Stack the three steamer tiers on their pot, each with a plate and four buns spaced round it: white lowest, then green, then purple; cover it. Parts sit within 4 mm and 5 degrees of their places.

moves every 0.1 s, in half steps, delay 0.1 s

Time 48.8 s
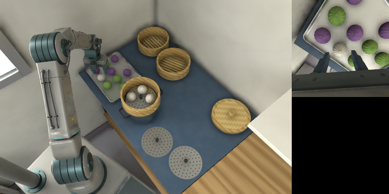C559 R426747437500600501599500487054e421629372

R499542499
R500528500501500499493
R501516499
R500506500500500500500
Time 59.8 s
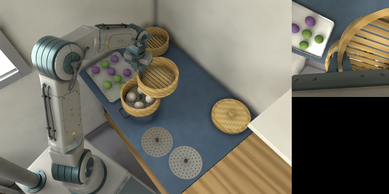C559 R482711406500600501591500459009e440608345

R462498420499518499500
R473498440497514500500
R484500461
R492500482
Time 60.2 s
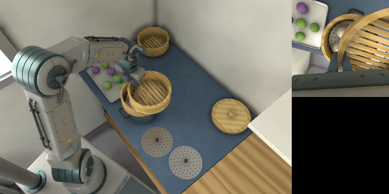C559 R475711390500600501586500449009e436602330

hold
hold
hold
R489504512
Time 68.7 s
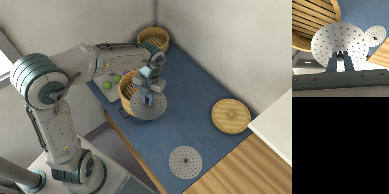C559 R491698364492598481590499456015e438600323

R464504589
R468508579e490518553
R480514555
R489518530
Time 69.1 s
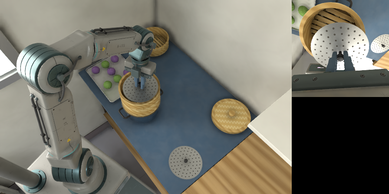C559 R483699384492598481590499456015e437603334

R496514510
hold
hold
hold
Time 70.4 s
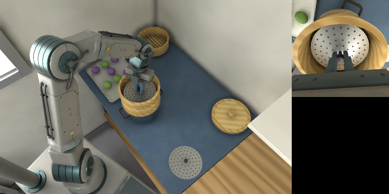C559 R481718388492598482590499456015e438609346

R500502500
hold
hold
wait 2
R500480500500498500500
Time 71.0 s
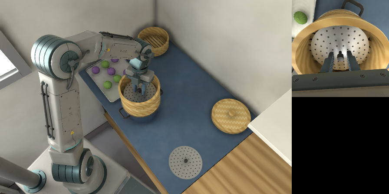C559 R481719388492598482590499456032e439609346

R499456501503496500500
R493428507504494498500
R487412518504492498500
R475414537504490498500
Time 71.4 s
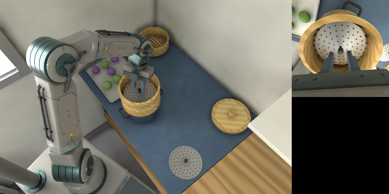C559 R481710388493598483591500459032e437606341

R461430554506490497500
R448464572507490498500
R440498581507490498522
R441532579507490498500e478522548
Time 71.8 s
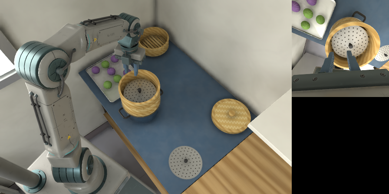C559 R473695399496599487594500466032e434604337

R444554573507490498500
R452568565507490498500
R459578560507490498500
R463584553507492498500
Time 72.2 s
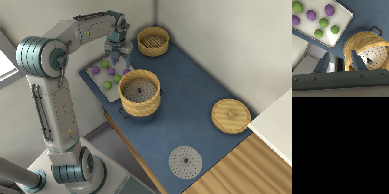C559 R461705415498600491596500473054e430610348

R464588548507492498500
R467590545507490498500
R468590544507490498500
R472588540507490498500
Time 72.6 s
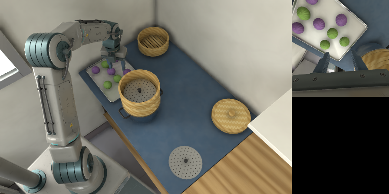C559 R453724426500600496598499480054e427618360

R479582532507490498500
R488564519506494500500
R495542509
R499520501501498501500
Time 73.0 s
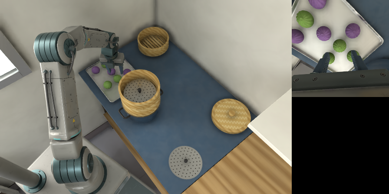C559 R448742433501600500599499486054e427627370

hold
hold
hold
R500512500
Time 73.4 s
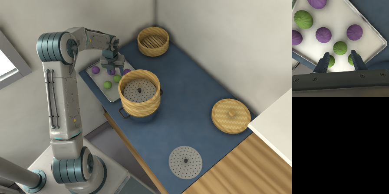C559 R448744434500600500599500487054e427628371

R500528500e492514515
R499542499e492522520
R499548499e500526521
R501542499e504522517
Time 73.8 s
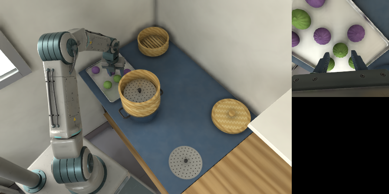C559 R448750434500600500599500487054e426631373

R503528500501502499493e503516511
R500514500
R500506500500500500500
R500502500
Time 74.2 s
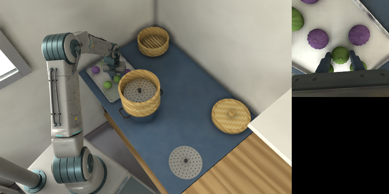C559 R448756433501600501599499486047e427634376

hold
R500500500500500500496
R500500500
R500500500500500500493
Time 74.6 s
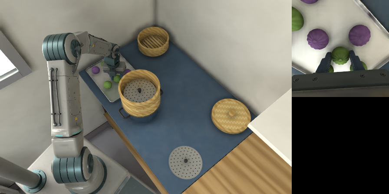C559 R448757434501600501599500486045e427635376

hold
hold
hold
hold
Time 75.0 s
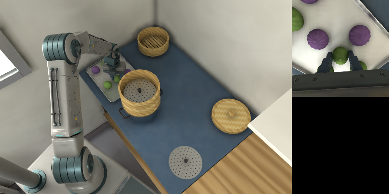C559 R448757434501600501599500486039e427635376

R500482500
R501462499
R504436496
R507416493
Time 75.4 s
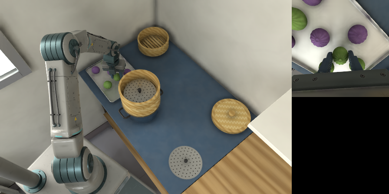C559 R448751433501600501599500486039e427632375

R511400488
R516396482
R526398475
R534402469
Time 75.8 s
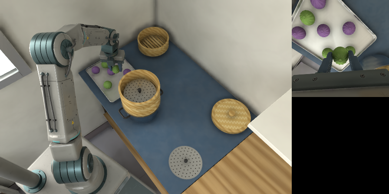C559 R451730430501600501599499486039e427621364

R542408460
R546414455
R551422449e510464444
R558430445
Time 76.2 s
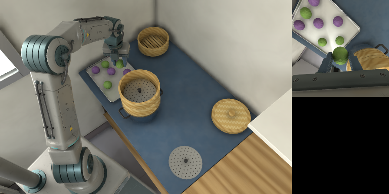C559 R460710421501600501599499486039e430611351

R564440439
R571454434
R569476433
R564496439
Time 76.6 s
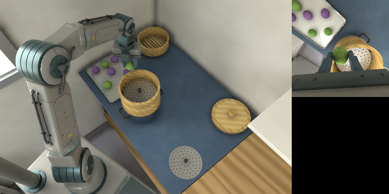C559 R474699408501600501599499486039e434605339

R546514455
R527520476
R511514491
R503506497
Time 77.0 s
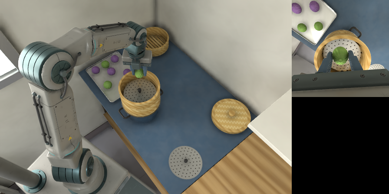C559 R483702400501600501599499486039e437604335

hold
hold
R499518501
R500540500
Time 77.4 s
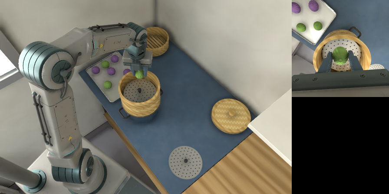C559 R483702400501600501599499486039e437604335

R501560501
R501568501
R500558500
R500538500
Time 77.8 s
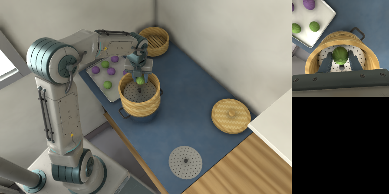C559 R483715400501600500599499486039e439607341

R499520499
R500508500500500500515
R500502500
hold
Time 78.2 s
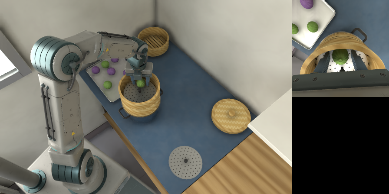C559 R483719400501600500599499486054e440608344

hold
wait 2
R500478500
R500454500
R500426500
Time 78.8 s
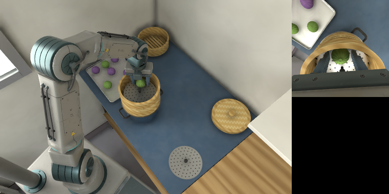C559 R483718400501600500599499486054e439608343

R497408503
R488400513
R474406525500498500500
R457438547e479500502
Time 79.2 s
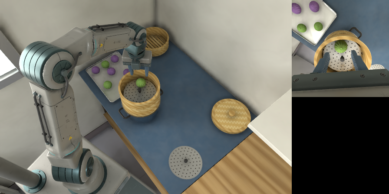C559 R482699401501600501599499486054e437604335

R441474565
R431514575
R434540572
R438558565
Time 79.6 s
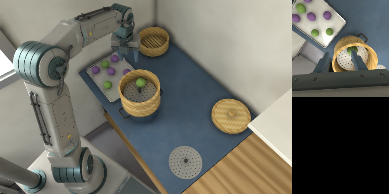C559 R470692413501600500599499487054e433605339

R442566564
R445570561
R446572559
R445572558
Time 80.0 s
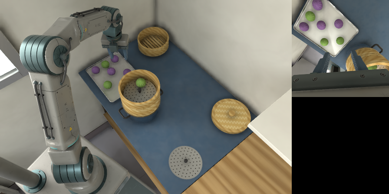C559 R457706427501600500599499487054e429612352

R445572558
R447572558
R447572558e473556559
R446572559
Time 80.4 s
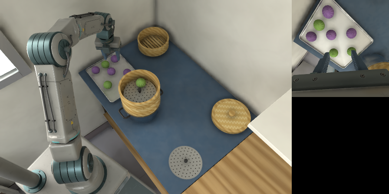C559 R445721440501600500599499487054e425622365

R446572559
R450568555
R456562549
R465546538
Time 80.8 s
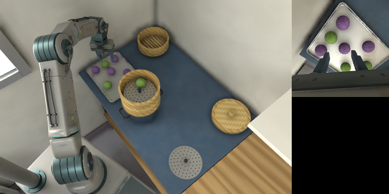C559 R434737453501600500599499487054e420636377

R477530525
R489514512
hold
hold
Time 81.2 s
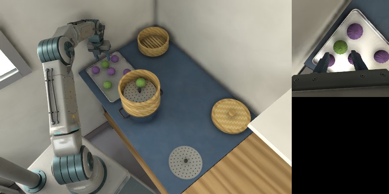C559 R428744459501600500599499487054e418644382

hold
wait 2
R503498500
hold
hold
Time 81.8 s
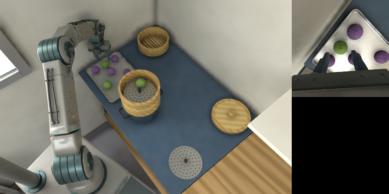C559 R429744459501600501599499487054e418644382

hold
R500512500
R501528501
R500542503
R500548503
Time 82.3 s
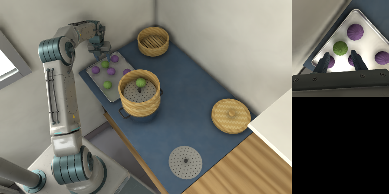C559 R429747459501600501599499487054e418645383

R500542500
R500530500500500500493
R500516500
R500508500
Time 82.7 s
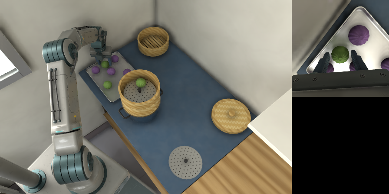C559 R429756459501600500599499487047e418650385

hold
hold
R500500500500500500496
hold
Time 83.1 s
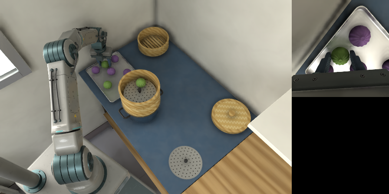C559 R429757459501600501599499487047e418651386

R500500500500500500493
hold
hold
hold
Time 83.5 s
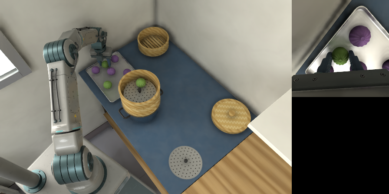C559 R429757459501600500599499487040e418651386

hold
R501482499
R503462494
R508434485
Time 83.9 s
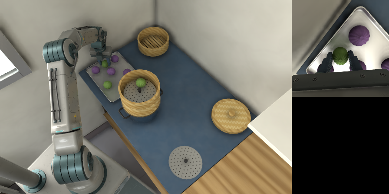C559 R429754459501600501599499487039e418650385

R513416477
R522406464e502430456
R530408452
R536414443
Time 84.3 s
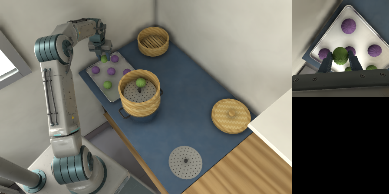C559 R432737453501600501599499487039e419638378

R542420436
R545426430
R545430427
R547434424
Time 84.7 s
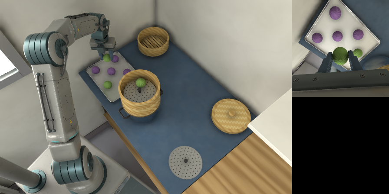C559 R441720439501600501599499487039e422622365

R549440423
R550444418
R551448417
R553454415
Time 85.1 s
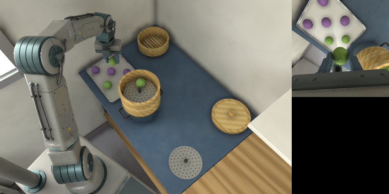C559 R452707422501600501599499487039e427610349

R554462414
R557470411
R558478410
R558488407
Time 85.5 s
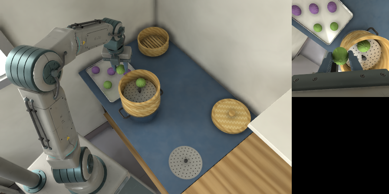C559 R464699402501600501599499487039e431602332

R557496408
R555502412
R550506421
R536514443
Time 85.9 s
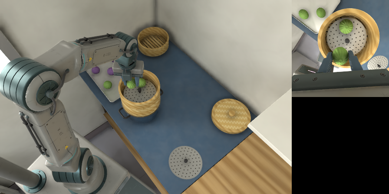C559 R476699383501600501599499487039e434599319

R520520469
R508514488
hold
hold
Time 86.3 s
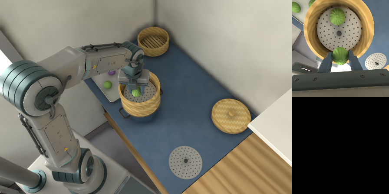C559 R480702377501600500599499487039e435598316

R500500500
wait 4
R500502500
hold
R500500500
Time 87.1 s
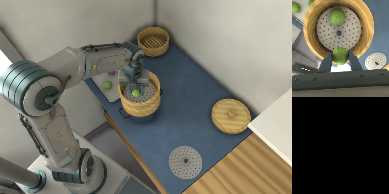C559 R480702377501600500599499487039e435598316

hold
R500508500
R500528500501502501500
R500550500
R500566500e504510549
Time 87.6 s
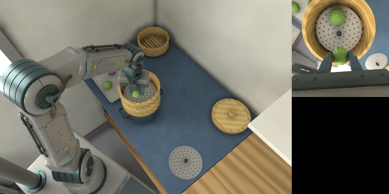C559 R480705377501600501599500486039e435599318

R499562499
R500546500
R500528500
R500514500
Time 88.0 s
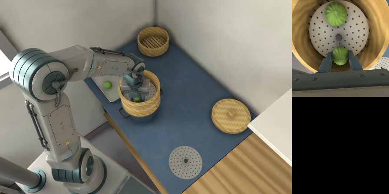C559 R480717377500600501599500486039e436601327

R500504500500500500515
hold
R500500500
hold
